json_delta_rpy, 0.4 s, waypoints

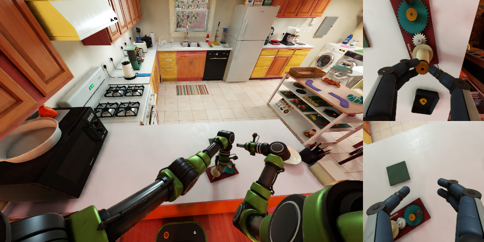R 546 -451 1103, 57 -12 -82, -24 -97 -2, 56, tips 0 -37 145, 12 37 147, -12 36 147. L 445 -261 1038, 0 0 -100, -99 11 0, 16, tips 0 17 144, 12 -16 145, -12 -16 146. Base. Camera 131 6 1808, 69 -5 -72, -6 -100 1

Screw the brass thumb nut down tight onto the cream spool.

{"right": {"position": {"x": -0.4, "y": 0.0, "z": 0.2}, "grip": 0.45, "index": {"index_x": 0.0, "index_y": -0.1, "index_z": 0.0}, "middle": {"middle_x": 0.0, "middle_y": 0.4, "middle_z": 0.0}}, "left": {"position": {"x": 0.9, "y": -1.0, "z": 1.0}, "rotation": {"roll": -0.1, "pitch": -0.4, "yaw": 16.6}, "grip": 0.15, "thumb": {"thumb_x": 0.0, "thumb_y": 1.9, "thumb_z": 0.2}, "index": {"index_x": 0.0, "index_y": -1.7, "index_z": 0.1}, "middle": {"middle_x": 0.0, "middle_y": -2.0, "middle_z": 0.1}}, "base": {"forward": -0.1, "left": -0.2, "turn_left": 0.0}}
